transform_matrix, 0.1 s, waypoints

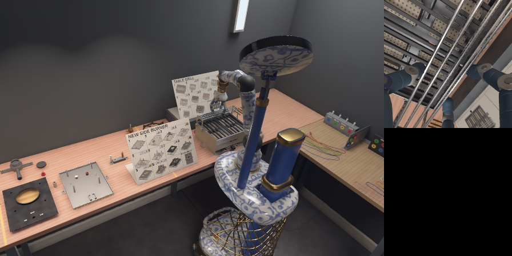R 462 -71 189, -1 0 -100, 100 0 -1, 63, tips 0 -44 147, 32 19 146, -32 19 146. Base. Camera -816 1087 1202, 66 -49 -57, -55 -83 8
matrix: 0.001 1.000 -0.014 0.462 1.000 -0.001 0.002 -0.071 0.002 -0.014 -1.000 0.189; gripper: 0.063; thumb: 0.000 -0.044 0.147; index: 0.032 0.019 0.146; middle: -0.032 0.019 0.146
base: 0.000 0.000 0.000

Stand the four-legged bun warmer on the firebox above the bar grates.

matrix: 0.005 1.000 -0.006 0.462 1.000 -0.005 0.005 -0.071 0.005 -0.006 -1.000 0.184; gripper: 0.048; thumb: 0.000 -0.031 0.145; index: 0.028 0.010 0.144; middle: -0.029 0.010 0.144
base: 0.000 -0.001 0.000
